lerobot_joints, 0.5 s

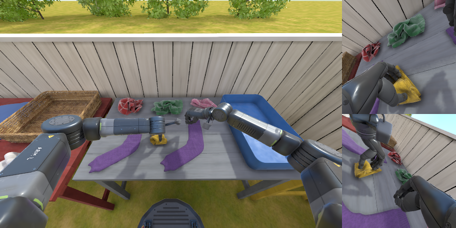R joints 60 44 -69 94 73 -38 -8, 539 -104 866, 15 19 -97, 60 76 24, 0, tips 14 43 123, 22 51 126, 4 50 126, -13 51 122, -27 53 110. L joints 75 25 -97 100 39 -84 101, 483 71 810, -8 -2 -100, -95 -31 8, 46, tips 15 -15 124, 21 -78 126, 5 -75 126, -13 -76 123, -29 -78 111. Torso joints 294. Base. Head 0 43. Camera 95 -1 1386, 70 0 -71, 0 -100 0
{"right_j1.pos": 59.6, "right_j2.pos": 43.8, "right_j3.pos": -69.0, "right_j4.pos": 94.4, "right_j5.pos": 73.4, "right_j6.pos": -38.3, "right_j7.pos": -8.4, "right_grip.pos": 0, "right_thumb_x.pos": 13.9, "right_thumb_y.pos": 42.5, "right_thumb_z.pos": 123.0, "right_index_x.pos": 21.8, "right_index_y.pos": 51.1, "right_index_z.pos": 125.9, "right_middle_x.pos": 4.0, "right_middle_y.pos": 50.0, "right_middle_z.pos": 125.5, "right_ring_x.pos": -12.7, "right_ring_y.pos": 51.0, "right_ring_z.pos": 121.9, "right_little_x.pos": -27.2, "right_little_y.pos": 53.2, "right_little_z.pos": 109.6, "left_j1.pos": 74.9, "left_j2.pos": 24.8, "left_j3.pos": -97.4, "left_j4.pos": 99.8, "left_j5.pos": 39.1, "left_j6.pos": -83.6, "left_j7.pos": 101.2, "left_grip.pos": 48, "left_thumb_x.pos": 14.9, "left_thumb_y.pos": -15.1, "left_thumb_z.pos": 124.5, "left_index_x.pos": 21.4, "left_index_y.pos": -77.6, "left_index_z.pos": 125.5, "left_middle_x.pos": 4.5, "left_middle_y.pos": -75.0, "left_middle_z.pos": 125.7, "left_ring_x.pos": -13.1, "left_ring_y.pos": -75.9, "left_ring_z.pos": 122.5, "left_little_x.pos": -29.2, "left_little_y.pos": -78.1, "left_little_z.pos": 110.9, "t1.pos": 293.7, "forward.pos": 0.0, "left.pos": 0.0, "turn_left.pos": 0.0, "pan.pos": 0.0, "tilt.pos": 43.0}

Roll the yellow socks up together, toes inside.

{"right_j1.pos": 59.6, "right_j2.pos": 43.8, "right_j3.pos": -69.0, "right_j4.pos": 94.4, "right_j5.pos": 73.4, "right_j6.pos": -38.3, "right_j7.pos": -8.3, "right_grip.pos": 1, "right_thumb_x.pos": 14.1, "right_thumb_y.pos": 44.5, "right_thumb_z.pos": 122.3, "right_index_x.pos": 21.1, "right_index_y.pos": 48.4, "right_index_z.pos": 124.7, "right_middle_x.pos": 3.5, "right_middle_y.pos": 49.7, "right_middle_z.pos": 125.3, "right_ring_x.pos": -12.7, "right_ring_y.pos": 51.1, "right_ring_z.pos": 121.9, "right_little_x.pos": -27.1, "right_little_y.pos": 53.2, "right_little_z.pos": 109.5, "left_j1.pos": 75.2, "left_j2.pos": 24.9, "left_j3.pos": -98.0, "left_j4.pos": 99.1, "left_j5.pos": 37.5, "left_j6.pos": -82.0, "left_j7.pos": 99.5, "left_grip.pos": 57, "left_thumb_x.pos": 14.9, "left_thumb_y.pos": -12.1, "left_thumb_z.pos": 124.4, "left_index_x.pos": 21.4, "left_index_y.pos": -81.6, "left_index_z.pos": 125.5, "left_middle_x.pos": 3.8, "left_middle_y.pos": -82.2, "left_middle_z.pos": 125.0, "left_ring_x.pos": -12.1, "left_ring_y.pos": -81.9, "left_ring_z.pos": 121.5, "left_little_x.pos": -27.2, "left_little_y.pos": -84.1, "left_little_z.pos": 108.9, "t1.pos": 293.7, "forward.pos": 0.1, "left.pos": 0.0, "turn_left.pos": 0.0, "pan.pos": -0.1, "tilt.pos": 43.0}
